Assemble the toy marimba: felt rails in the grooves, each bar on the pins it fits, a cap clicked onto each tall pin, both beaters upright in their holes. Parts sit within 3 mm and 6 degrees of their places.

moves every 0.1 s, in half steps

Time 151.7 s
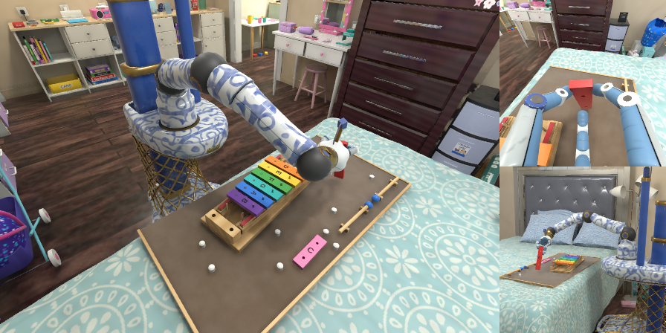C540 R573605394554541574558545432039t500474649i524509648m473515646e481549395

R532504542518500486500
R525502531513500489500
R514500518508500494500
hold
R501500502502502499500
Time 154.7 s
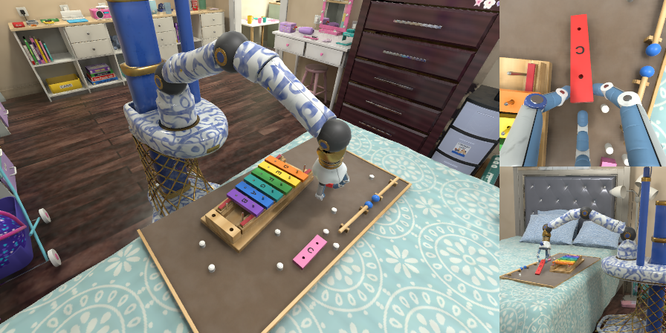C540 R566630382520594526542516411039t500474649i525509648m473515646e494540413

R499520498470500521500
R498520499472500521500
R500520500472500521500
R502520501472500521500
R501520502472500519500
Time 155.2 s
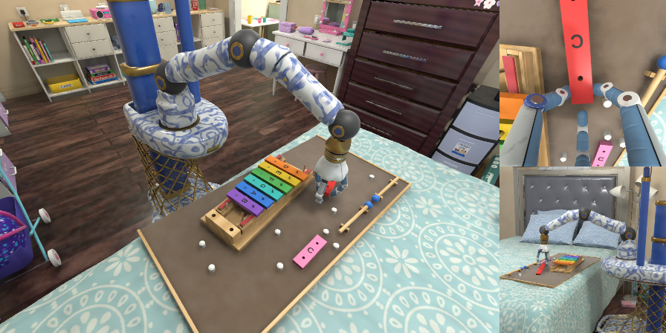C540 R565635381504600504540502408039t500474649i525508648m473515646e503542424

R501520502474500518500
R501514502479500515500
R502510501484500512500
R500508500487500509500
R499506502490500506500
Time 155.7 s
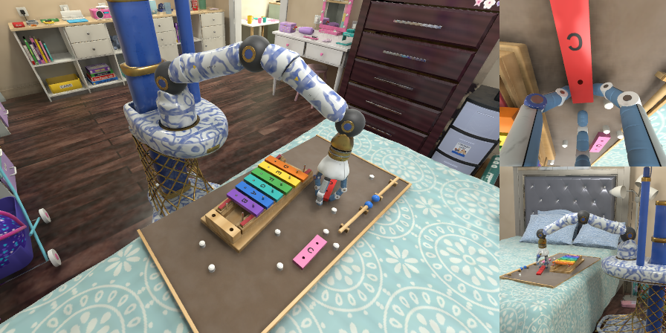C540 R566639381490598484541490409039t500474649i525508648m473515646e509546432

hold
R500500500
hold
hold
Rt500505499i497502500
Rt500501500i499500500
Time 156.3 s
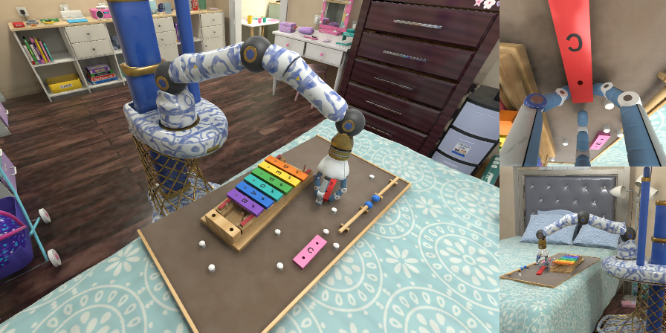C540 R566640381489598482541488409040t500474649i525508648m473515646e509547433

Rt500499500i501500500m499501500
R500500500t500497500i502498499m498501500
Rt500497500i502499499m497502500
Rt500496500i502500499m497502500
Rt500489498i506505499m493504500
Rt500483497i508509499m489507500
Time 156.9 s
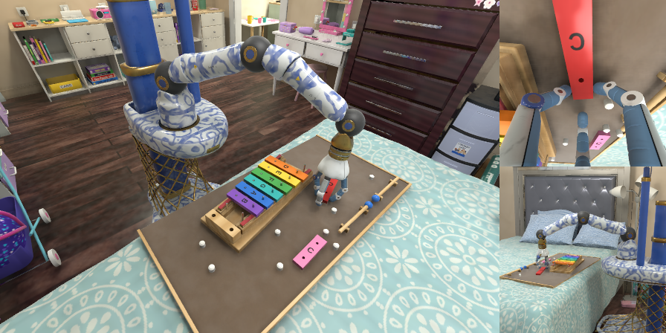C540 R566639381489598482541488409046t500471649i528511648m470517646e509547433

Rt500483496m490506500
Rt500494499m494503500
Rt500502500i501502500m499500500
Rt500505501m502499500
Rm503498500
